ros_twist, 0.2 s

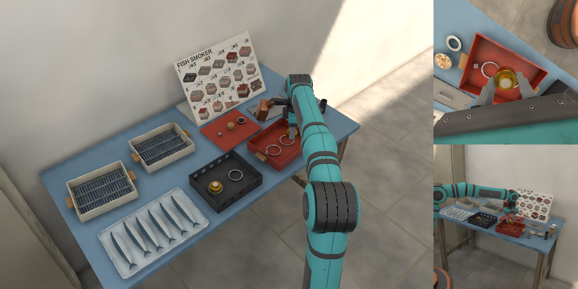R 748 -308 921, 0 0 -100, -87 49 0, 44. Base. Camera -123 334 1933, 66 -24 -72, -38 -92 -3

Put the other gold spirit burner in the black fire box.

twist: {linear: {x: -0.029, y: 0.231, z: 0.003}, angular: {x: 0.00, y: 0.00, z: 0.00}}
gripper: {position: 0.035}
cmd_vel: {linear: {x: 0.000, y: 0.000}, angular: {z: 0.00}}
